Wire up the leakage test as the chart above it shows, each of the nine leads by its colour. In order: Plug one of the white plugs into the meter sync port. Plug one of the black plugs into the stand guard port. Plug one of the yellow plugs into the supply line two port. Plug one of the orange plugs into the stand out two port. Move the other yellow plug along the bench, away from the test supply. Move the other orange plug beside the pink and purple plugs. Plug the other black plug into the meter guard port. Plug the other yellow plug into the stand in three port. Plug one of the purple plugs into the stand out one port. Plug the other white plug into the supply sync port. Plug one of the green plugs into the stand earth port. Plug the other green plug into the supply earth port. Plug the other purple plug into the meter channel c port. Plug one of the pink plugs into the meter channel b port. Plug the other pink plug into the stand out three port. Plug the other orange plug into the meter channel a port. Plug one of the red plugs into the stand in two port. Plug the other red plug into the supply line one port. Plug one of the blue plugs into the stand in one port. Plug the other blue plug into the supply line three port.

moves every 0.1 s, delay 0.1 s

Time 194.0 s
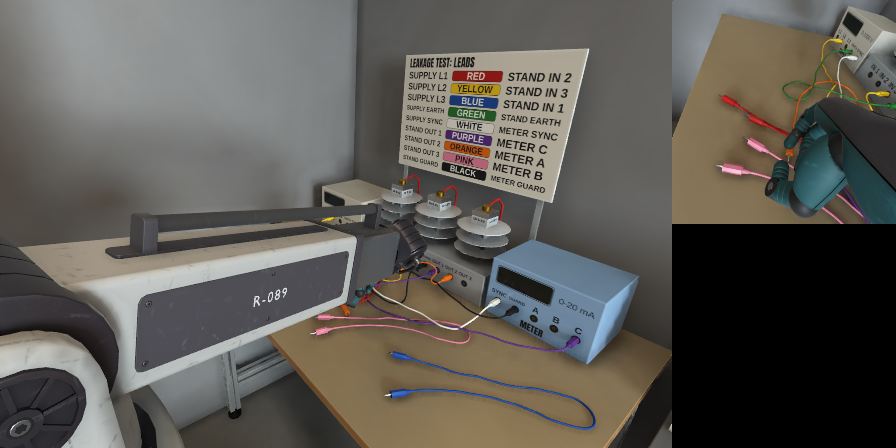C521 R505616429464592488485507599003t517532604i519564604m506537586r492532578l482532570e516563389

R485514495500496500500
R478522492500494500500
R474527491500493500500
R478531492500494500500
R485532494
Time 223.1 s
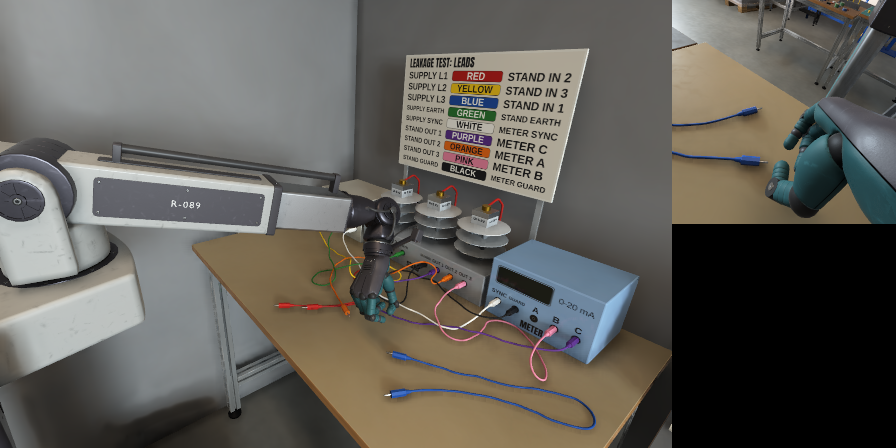C521 R522616419533592481436507423003t517532604i518563605m506537587r491531578l482532570e497563446

B522561501
B521557501
B519551500
B517545500
B514537500
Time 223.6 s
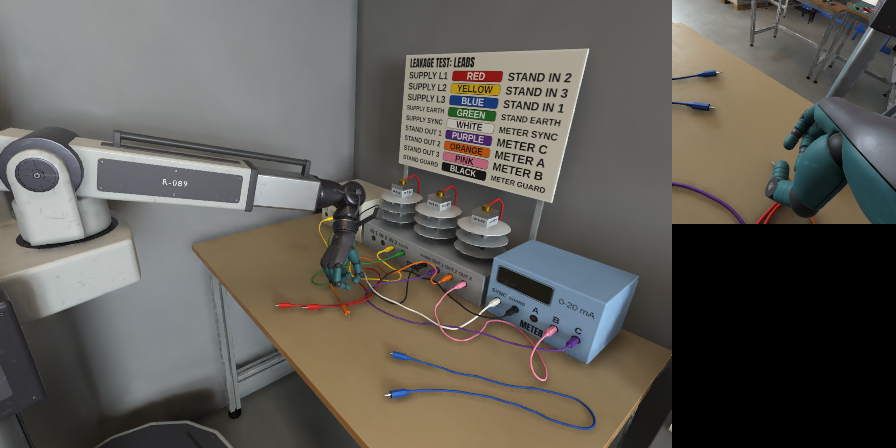C521 R507616448533592481436507423003t517532604i518563605m506537587r491531578l482532570e482563474

B511529500
B508520500
B504511500
hold
hold
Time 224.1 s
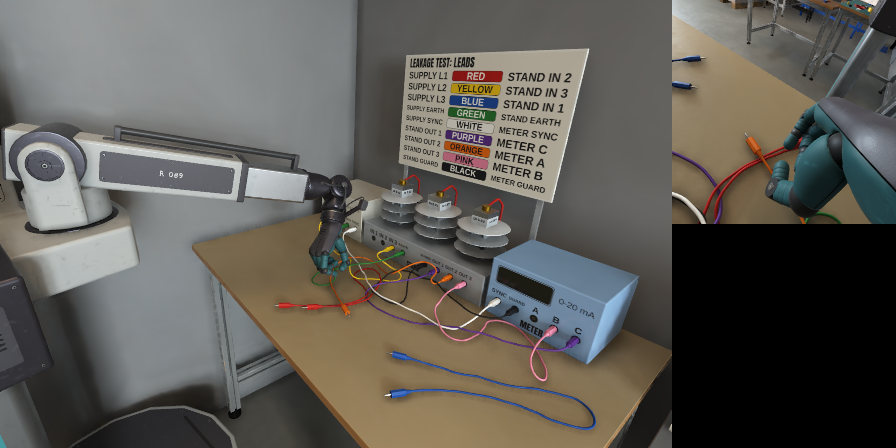C521 R501616460533592481436507423003t517532604i518563605m506537587r491531578l482532570e478563482

hold
hold
R503506493500502500500
R506513484500505500500
R508521477500508500500
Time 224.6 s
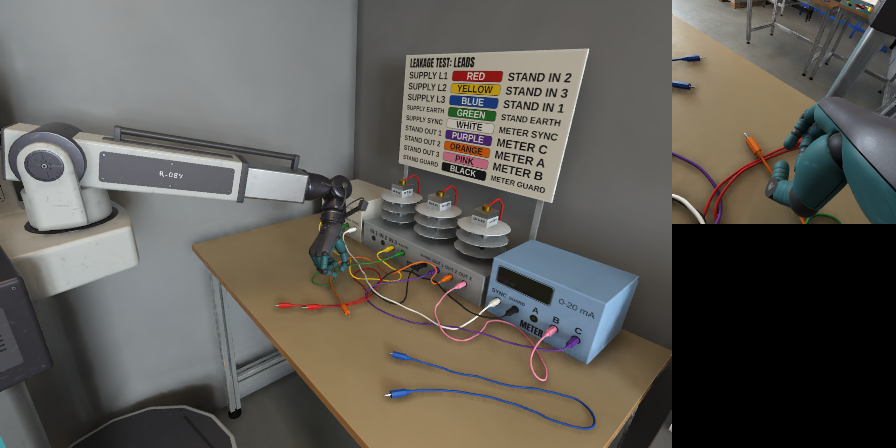C521 R502618457533592480434507425003t517532604i518563605m506537587r491531578l482532570e480566479

R509527473500510500500
R508531477500508500500
R506532484
R503526492499501500500
R501518498
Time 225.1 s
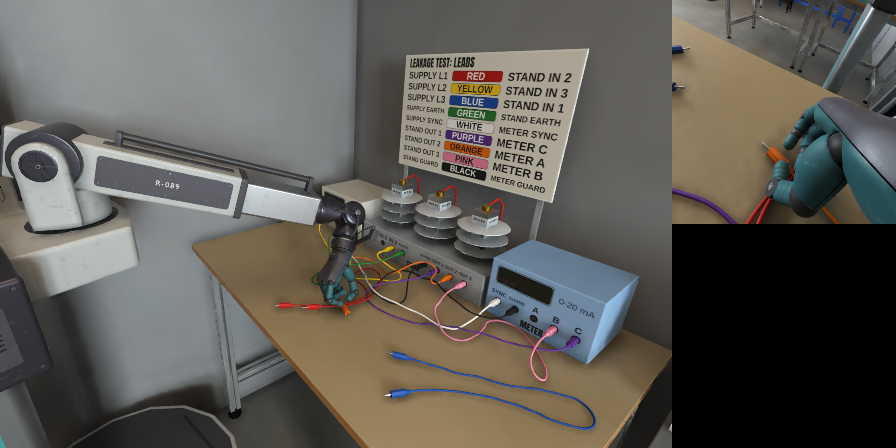C521 R506633445530592477426507433003t517532604i518563605m506537587r491531578l482532570e487579471

R500509501
Ri499501501
Ri499502502
Ri499503503
hold
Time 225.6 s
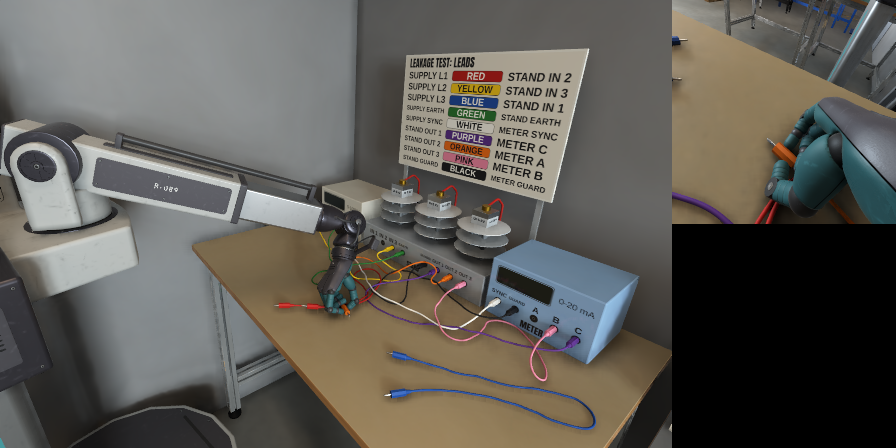C521 R505636445530592476426507433002t518532604i519561603m506537587r491531578l482532570e487580471

Rt500503500i500499502
Rt500505500i500497501
hold
Rt500503498i500499500m500499499
Rt500507497i501496499m500498496r500499496l501499497
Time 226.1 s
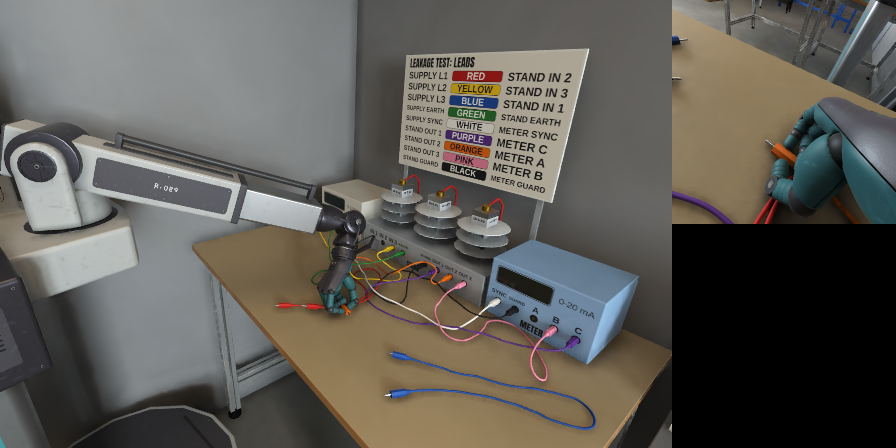C521 R505636445530592476426507433000t518534604i519559603m506537587r491531578l482532570e487580471

Rt500511495i501492497l502499496
Ri501492497m500498496r501499496
Rm500498496r501499496l502500496
Rt500510496m500498496r500499496l501499496
Rm500499496r500499496l501499496
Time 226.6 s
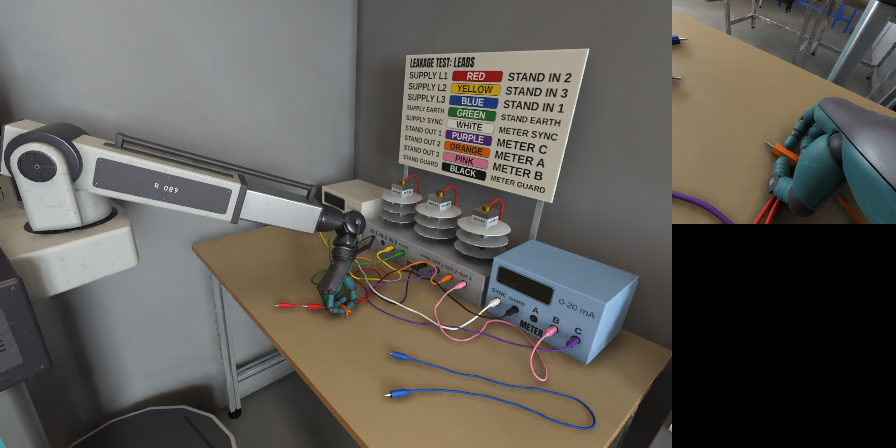C521 R505636445530592476426507433000t518536603i519559602m506533581r492530574l484531564e487580471

Rm501499496r500499496l501499496
Rt501510495i502492496m501499496r500499496
Rm500499496r500499496l500500498
Rm500499496r500499496l500500498
hold
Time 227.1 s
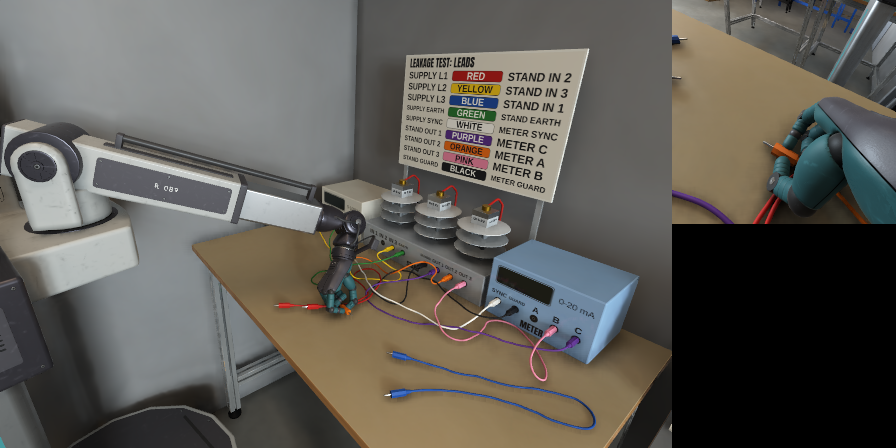C521 R505636445530592476426507433000t518536603i521559603m507532575r492529569l484530559e487580471

Rm500500497r500500496l500501499
R501501500t501512494i501489495m500501498
R503492501t502518489i502484490
R505482502500499500500m500501499r500500497
R506476503500497500500t503517490i498486491m500500499
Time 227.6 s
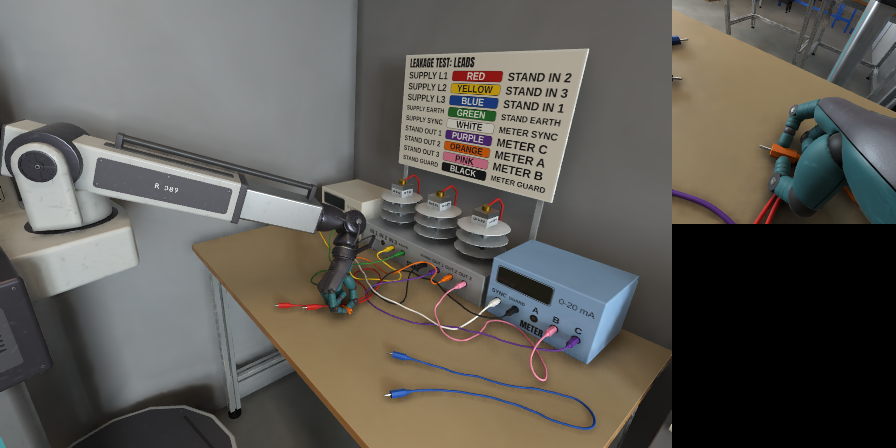C521 R506635445530592476426507433000t517537604i524558603m507532571r492529566l483531557e487579471

R508475504500493500500t503512493i501489494m500500498r500500497l500500499
R510477504500487500500t502509495i501492496
R513479505501481499500i502492495
R515482507501478499500t502510494i502490494l501500501
R518485508501477500500t503512493i503488492
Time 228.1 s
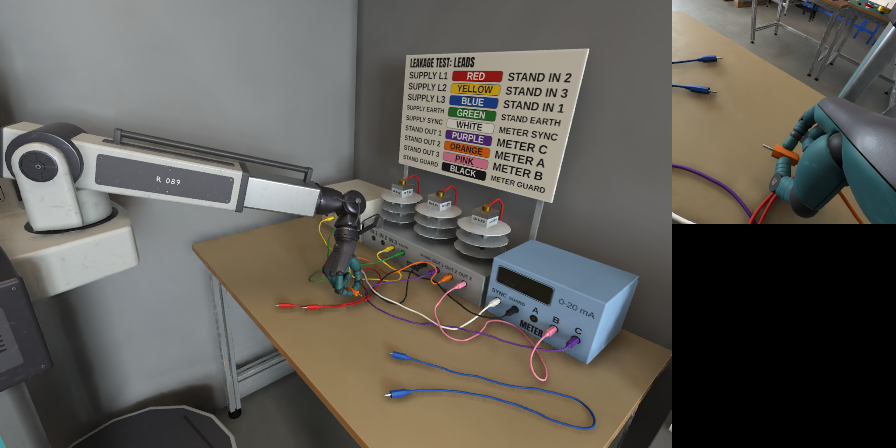C521 R512621448535592485443508418000t516537604i519559604m507532569r492528564l483531555e484567473

R520489509501476500500t503514492i503487491
R522492510501476500500t503516491i503485490
R523495510501476500500t503517490i504484489
R523497510501477500500t504519488i504483487m500500501
R523499510501477500500t504519488
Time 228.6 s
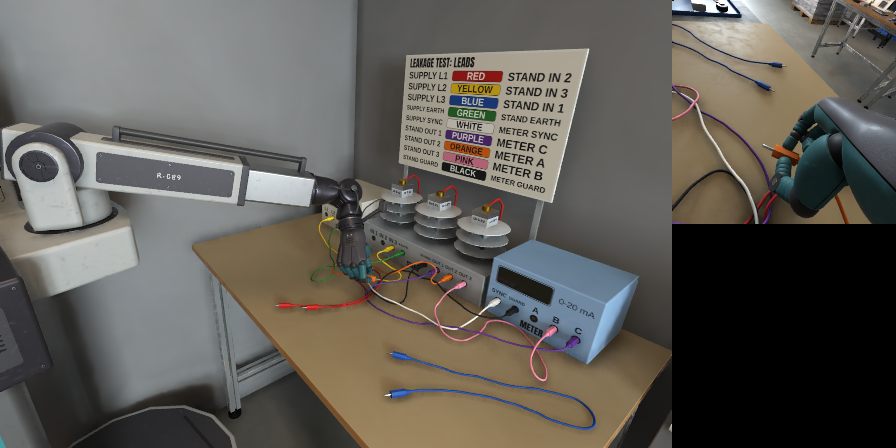C521 R523617453536593503483510402000t516537604i519558604m507532569r492528564l483531556e484563472

R523499510501476500500
R524499509501476500500i504483488
R524500509501476500500
R524500510502476500500
R524500510502477500500
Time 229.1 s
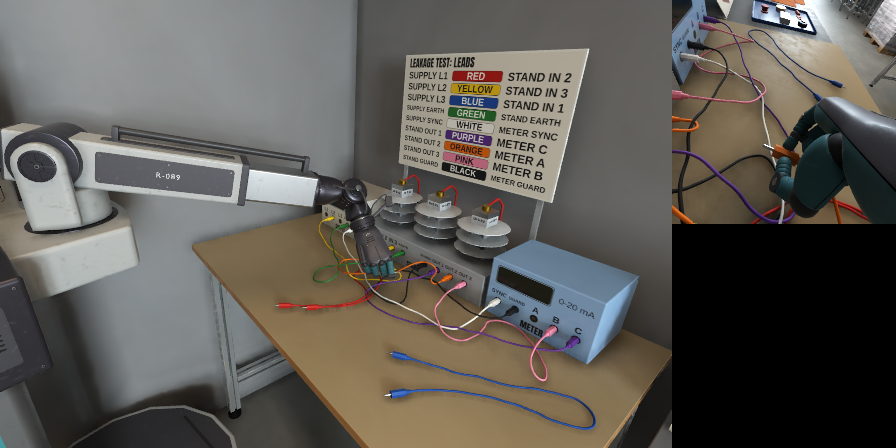C521 R535616459530594519526512404000t516537604i519558603m507532570r492528564l483531556e487562468

R524500509501478500500
R523501509501480500500
R522501509501486500500
R519501507500492500500
R511501504500496500500t503517490i503485490
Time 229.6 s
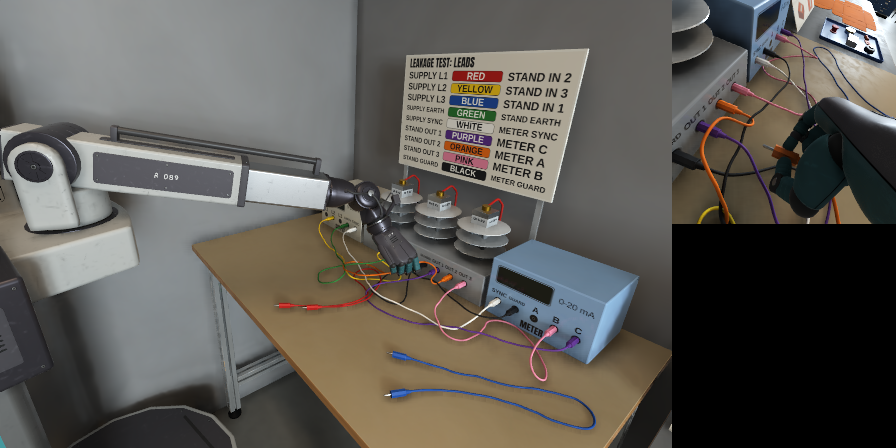C521 R547617464520593529556513419000t516537604i519558603m507532570r492528564l483531556e496562465

Rt503512493i503489493m500500499
Rt502509496i501492496
Ri502492495
hold
hold
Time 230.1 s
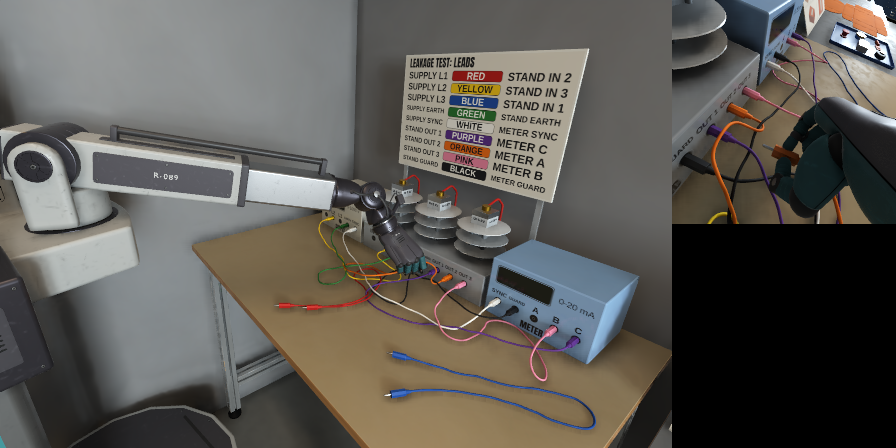C521 R549617465519593530558514420000t516537604i519559604m507532569r492528564l483531556e496562464

R500500501
hold
R500500501
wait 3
B500498500
B498491500
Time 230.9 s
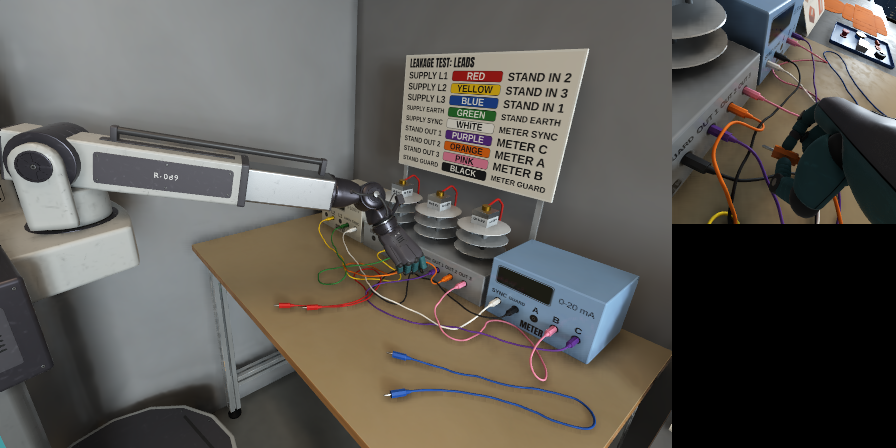C521 R548617465520593530558514420000t516536604i520559604m507532569r492528564l483531556e496562464

B496481500
B493471500
B492463500
B490455500
B489449500
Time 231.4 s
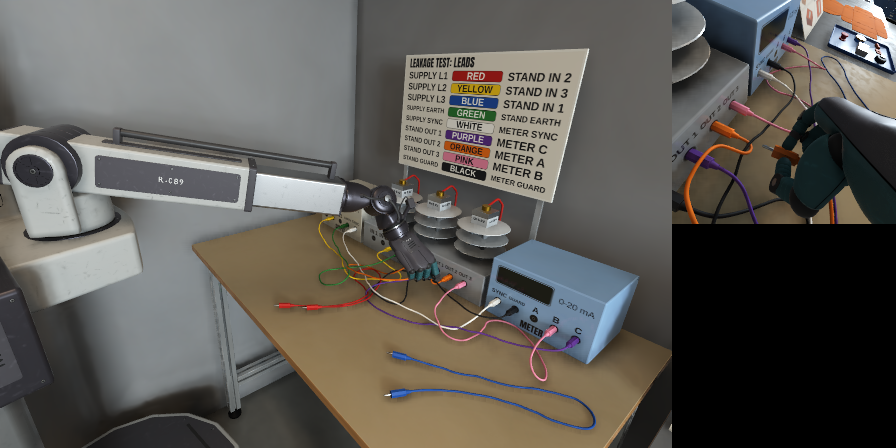C521 R557617453520593530558513420000t516536604i520559604m507532569r492528564l483531556e506562450

R501501500 B488445500
B488444500
B487443500
B488445500
B489449500
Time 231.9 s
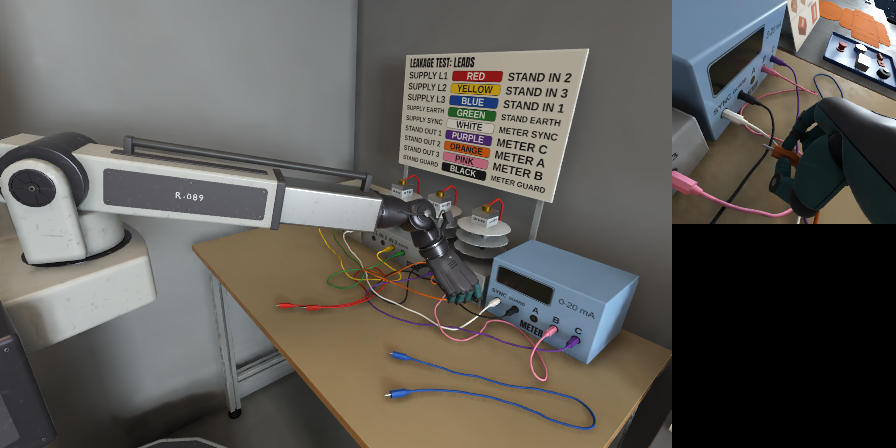C521 R575617429519593530558514420000t516536604i520559604m507532569r492528564l483531556e524562426

B490454500
B491462501
B493471501
Rt503510494m500500501 B496481500
B498490500
